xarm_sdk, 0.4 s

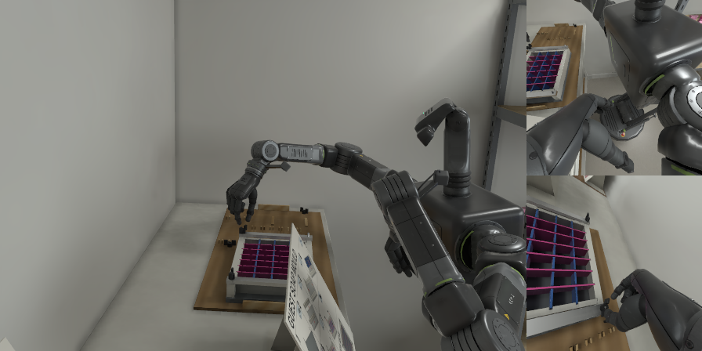R 497 -389 114, 0 0 -100, 79 61 0, 11, tips 15 29 124, 15 65 125, 6 44 74, -10 40 66, -22 39 60. L 193 198 202, -51 28 -81, 5 95 30, 96, tips 15 12 123, 21 -106 124, 4 -106 125, -13 -107 122, -28 -104 102. Base. Camera 730 1139 659, -18 -95 -25, -98 18 4
right.set_servo_cartesian([496.9, -389.0, 113.9, -179.7, 0.0, 127.8])
right.set_gripper_position(96)
right.move_thumb(15.3, 28.6, 124.0)
right.move_index(14.9, 65.1, 125.4)
right.move_middle(6.3, 43.7, 74.2)
right.move_ring(-9.7, 40.5, 66.2)
right.move_little(-21.7, 39.5, 59.5)
left.set_servo_cartesian([192.9, 197.9, 201.6, 160.0, -30.0, -172.8])
left.set_gripper_position(850)
left.move_thumb(15.1, 12.0, 123.1)
left.move_index(21.1, -105.7, 124.2)
left.move_middle(4.0, -106.2, 125.3)
left.move_ring(-12.5, -106.9, 121.5)
left.move_little(-28.1, -104.4, 102.2)
base.move(0.0, 0.0, 0.0)

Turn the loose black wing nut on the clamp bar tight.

right.set_servo_cartesian([497.6, -388.7, 113.8, -179.7, -0.1, 177.5])
right.set_gripper_position(98)
right.move_thumb(15.4, 28.5, 124.0)
right.move_index(15.4, 65.8, 125.4)
right.move_middle(6.2, 43.7, 74.2)
right.move_ring(-9.7, 40.5, 66.3)
right.move_little(-21.5, 39.5, 59.6)
left.set_servo_cartesian([193.2, 197.8, 201.5, 160.0, -30.0, -172.8])
base.move(0.1, 0.0, 0.0)
